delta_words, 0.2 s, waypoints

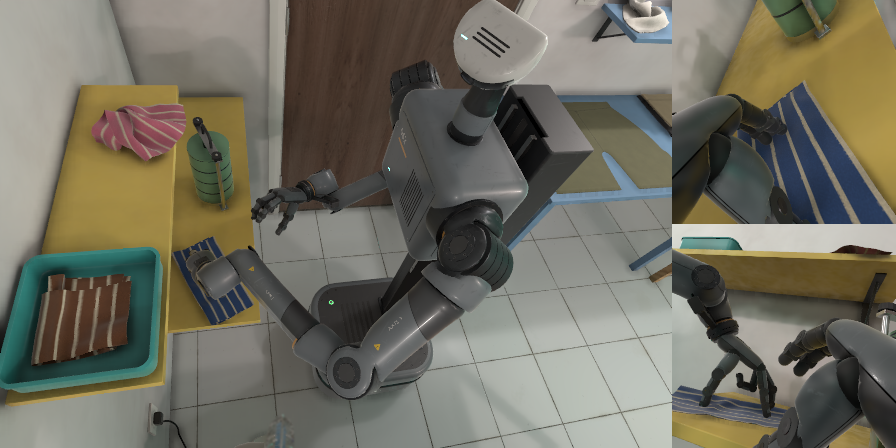R -54 961 641, -50 48 -72, -60 -79 -11, 81, tips 16 -2 124, 28 95 125, 6 95 124, -13 40 67. L -194 1012 494, -1 100 2, 60 3 -80, 96, tips 18 10 122, 29 -105 124, 6 -107 124, -13 -40 67. Base. Camera 1026, 11 82 56, 99 -14 0

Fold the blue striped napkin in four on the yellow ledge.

R left 1t500500500i500500500m500500500r500500500 L left 6 down 2 near 2 ccw 5t500498501i501498500m500500500r500500499 B500500500
